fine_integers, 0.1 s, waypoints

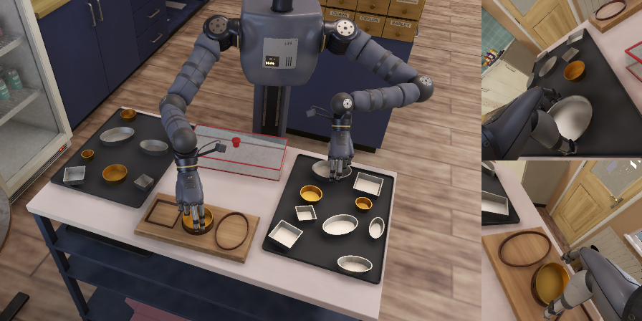R 709 -256 66, 0 0 -100, 98 20 0, 96, tips 15 -10 124, 24 103 125, 6 103 126, -10 40 65, -21 39 58. L 471 180 34, 0 0 -100, -100 1 0, 84, tips 15 3 124, 24 -96 125, 6 -96 125, -10 -40 65, -21 -39 59. Base. Camera 1535 -130 1039, -74 0 -68, -2 100 2
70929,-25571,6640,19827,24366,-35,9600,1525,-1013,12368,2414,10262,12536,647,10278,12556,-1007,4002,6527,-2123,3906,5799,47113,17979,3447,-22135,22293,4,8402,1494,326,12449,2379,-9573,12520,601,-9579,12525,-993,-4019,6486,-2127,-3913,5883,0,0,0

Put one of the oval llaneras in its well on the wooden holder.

70886,-25592,7835,19741,24504,18,9583,1458,-992,12374,2407,10282,12563,656,10281,12559,-1018,3993,6478,-2090,3904,5847,47147,17964,4808,-22226,22208,-1,6831,1504,-1040,12555,2294,-8893,12627,617,-8926,12527,-995,-4020,6340,-2099,-3909,5873,-1,-1,7
